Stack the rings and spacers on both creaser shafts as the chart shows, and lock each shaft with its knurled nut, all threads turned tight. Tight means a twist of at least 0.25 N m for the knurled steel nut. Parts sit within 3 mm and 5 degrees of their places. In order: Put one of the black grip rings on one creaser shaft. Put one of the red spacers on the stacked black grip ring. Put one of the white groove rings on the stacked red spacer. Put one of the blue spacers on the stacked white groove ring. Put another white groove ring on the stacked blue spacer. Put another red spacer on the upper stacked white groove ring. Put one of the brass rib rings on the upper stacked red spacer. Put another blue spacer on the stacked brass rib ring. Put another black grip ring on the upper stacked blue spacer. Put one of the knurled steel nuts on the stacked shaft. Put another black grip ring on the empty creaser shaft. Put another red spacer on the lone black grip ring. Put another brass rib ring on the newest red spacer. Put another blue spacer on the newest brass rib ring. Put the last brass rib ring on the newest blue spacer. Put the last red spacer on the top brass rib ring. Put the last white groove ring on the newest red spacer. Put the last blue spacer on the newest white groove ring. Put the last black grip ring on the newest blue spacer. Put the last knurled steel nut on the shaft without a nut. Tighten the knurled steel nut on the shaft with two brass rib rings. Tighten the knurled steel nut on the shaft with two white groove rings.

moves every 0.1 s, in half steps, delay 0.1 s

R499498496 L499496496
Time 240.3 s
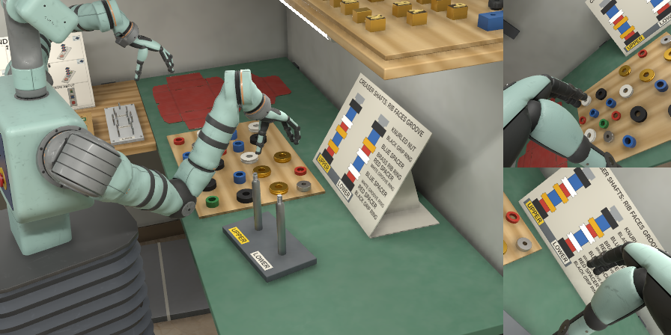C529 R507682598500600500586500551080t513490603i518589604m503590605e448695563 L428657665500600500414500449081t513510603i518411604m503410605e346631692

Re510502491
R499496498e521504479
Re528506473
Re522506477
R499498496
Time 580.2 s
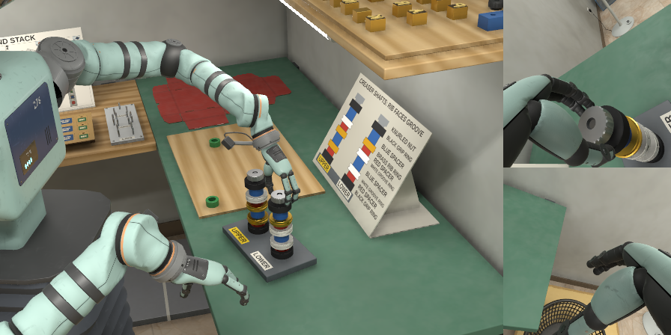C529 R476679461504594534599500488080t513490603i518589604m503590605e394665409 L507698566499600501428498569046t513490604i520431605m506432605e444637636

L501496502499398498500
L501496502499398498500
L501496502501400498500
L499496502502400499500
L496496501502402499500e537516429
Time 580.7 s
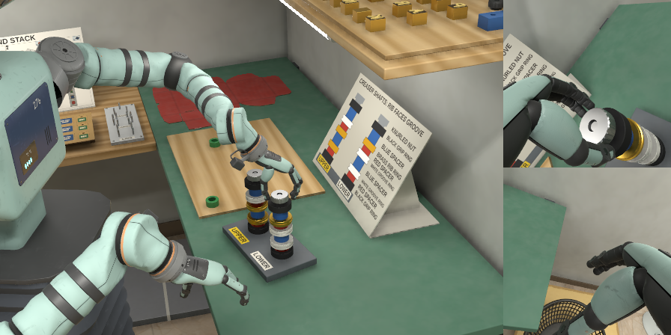C529 R476679461504594534599500488080t513490603i518589604m503590605e394665409 L508697567500600499402499480046t513490604i520432605m506432605e448644628

L496496501502420499500
L496498501502440501500
L496498501502466501500
hold
hold
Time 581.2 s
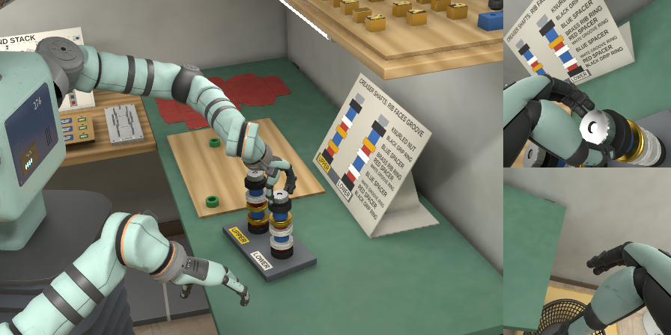C529 R477679460504594534599500488080t513490603i518589604m503590605e394665409 L507697567500600500434500425046t513490604i520432605m506432605e455646614

hold
L500496500t500497500i500503500m500503500
L500496500500502500500t500495500i500505500m500505500
Lt500495500i500505500m500505500
Lt500501500i500505500m500505500
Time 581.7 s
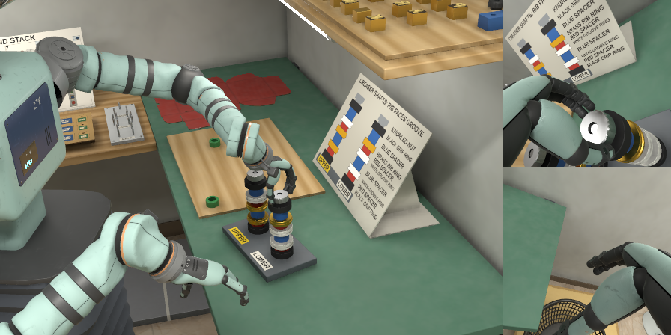C529 R476679461504594534599500488080t513490603i518589604m503590605e394665409 L508697567500600500434500425042t512489604i520434605m506434605e455646614

Lt500501500i500504500m500505500
L499498502500504500500i500504500m500505500
L498498501500524500500i500504500m500505500
L498498501500546500500i500504500m500501500
L498498501498572501500t500497500i501500500m500501499
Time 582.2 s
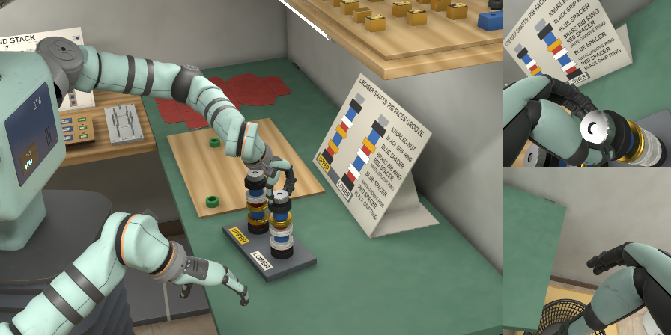C529 R477679461504594534599500488080t513490603i518589604m503590605e394665409 L508697567500600500428500430037t512490605i520440605m505441606e454646616

L498498499498592501500t501492499i500502499m500503498
L498496499500600500500t501488499i499505499m500506498
L498496499500602500500t500487498i499506499m500507498e469470559
L498496499498602501500t499487498i499507499m500508498
L496496499498602501500
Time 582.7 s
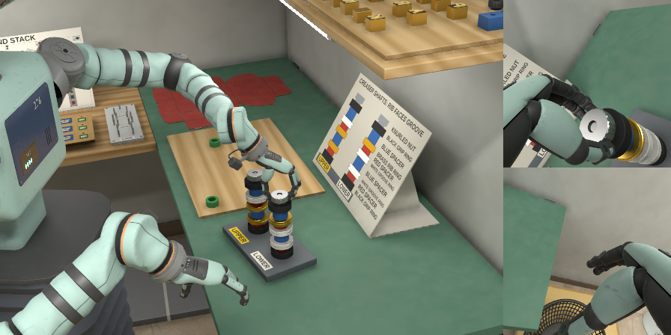C529 R476679461504594534599500488080t513490603i518589604m503590605e394665409 L508698566499600501400499507034t514487604i520440605m505441605e446643631

L496498499498600501500
L496498499498598501500i499508498
L496496501498596501500
L496496501499598502500
L494496502499602502500
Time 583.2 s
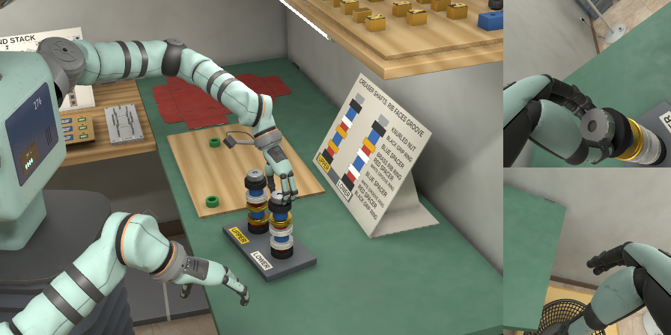C529 R477679461504594534599500488080t513490603i518589604m503590605e394665409 L508698566500600501448499586033t513486604i520440605m506441605e445637635

L494496502498604501500
L494496502498602501500
L494496502501602502500
L495496504501602502500
L495496504500600500500
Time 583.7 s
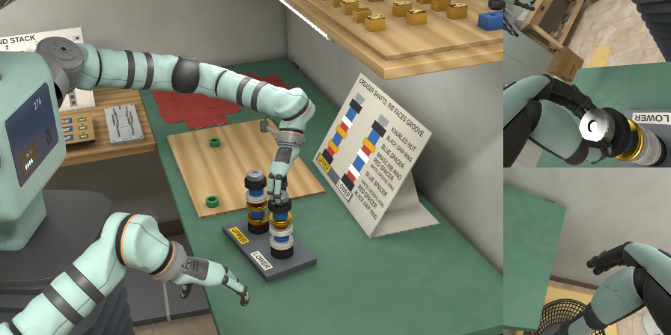C529 R477679460504594534599500488080t513490603i518589604m503590605e394665409 L507698565500600500542500591033t513486604i520440605m506441606e455642617

L495496506502584499500
L495496506502564499500
L497496505502536499500
L497496505
hold
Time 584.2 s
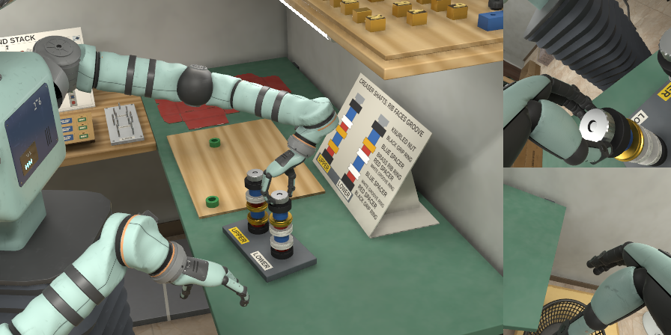C529 R476679460504594534599500488080t513490603i518589604m503590605e394665409 L507698565500600499590501543033t512486604i520440605m506441606e462640595

hold
Lt500492499i499507499m500507498
L497496505500494500500t500497500i500503500m500503500
L497496505500476500500t500501500i500499500m500499500
L499496504500454500500t500501500
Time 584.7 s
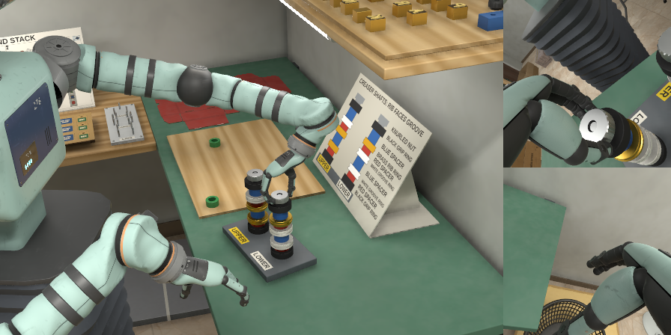C529 R476679460504594534599500488080t513490603i518589604m503590605e394665409 L507698566500600500590500544034t512486604i520440606m506440606e462640595

L499498504500428500500t501502500i500498500m500498500
L499498502500408500500t501502500i500498500
L499496502500400500500t500505500i500494500m500495499
L500496500500400500500t500503500i499494500m500493499
L500496500498400499500t500501500m500493498
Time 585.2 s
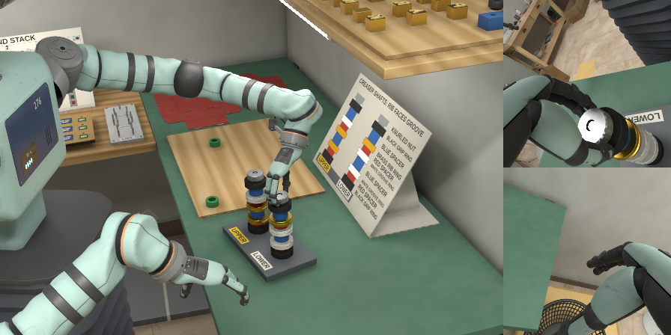C529 R477679461504594534599500488080t513490603i518589604m503590605e394665409 L507698566500600501541499591041t512489604i521436606m506436606e455643617

L498496501498398499500m500497499
L498496501498400499500t501499500m499500500
L498496499498400499500
L498496499498400499500m500501500e479484529
L498496499498402499500
